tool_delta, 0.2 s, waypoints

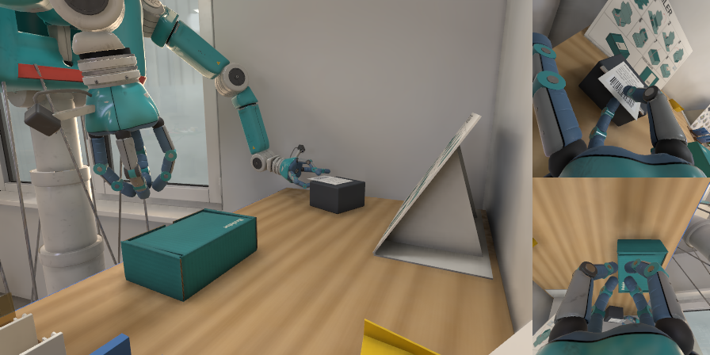R -160 88 401, 10 98 18, -26 -15 95, 17, tips 0 -15 123, 16 0 123, 0 15 123, -16 0 123. L 153 201 974, 77 17 -61, 13 -99 -11, 12, tips 0 13 123, 96 0 109, 0 -13 123, -96 0 109. Base. Camera 1057, 0 20 98, 100 2 0

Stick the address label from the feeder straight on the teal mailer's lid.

R500500500500500500501t500500500i501500500m500501500r500500500 L500500500500500500492t500495500i500500500m500505500r500500500 B500500500
